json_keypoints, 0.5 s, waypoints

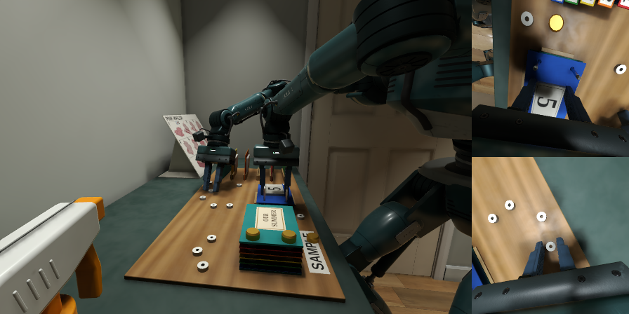R 546 -222 668, 20 32 -93, 84 -55 -1, 23. L 384 -129 681, 0 0 -100, 95 -31 0, 50. Base. Camera 578 390 887, -17 -96 -21, -98 17 0
{"right": {"points": [521.6, -260.5, 779.4, 527.8, -210.4, 668.5, 563.9, -233.9, 668.2]}, "left": {"points": [384.0, -128.7, 801.4, 416.8, -140.1, 681.3, 350.4, -118.5, 681.4]}, "base": [0.0, 0.0, 0.000]}

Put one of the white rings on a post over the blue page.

{"right": {"points": [521.5, -260.1, 780.0, 532.5, -213.3, 668.9, 559.3, -230.8, 668.8]}, "left": {"points": [383.8, -127.9, 790.8, 422.1, -142.2, 670.8, 344.3, -116.9, 670.9]}}
